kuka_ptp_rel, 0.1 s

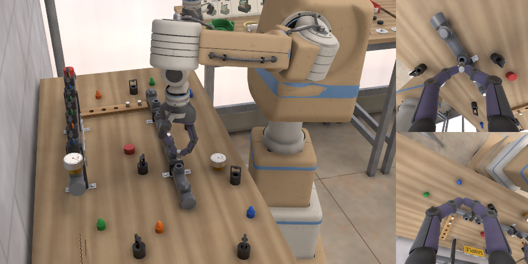R joints 123 42 -116 135 -71 14 53, 289 -268 180, 0 0 -100, -61 79 0, 0, tips 0 -6 145, 0 8 146. L joints 105 24 -113 123 -69 2 -8, 307 189 106, -1 0 -100, 97 -25 -1, 7, tips 0 12 146, 0 -12 146. Torso joints 563. Base. Camera 239 1190 840, 2 -83 -56, -100 -2 1

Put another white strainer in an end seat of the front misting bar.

R: PTP_REL {A1 0.29, A2 0.04, A3 0.11, A4 0.05, A5 -0.08, A6 0.33, A7 0.04}
L: PTP_REL {A1 -0.57, A2 -0.12, A3 -0.32, A4 -0.01, A5 0.20, A6 -0.96, A7 -0.19}
L: GRIP(0.0)
SET_torso({t1 -1.6})
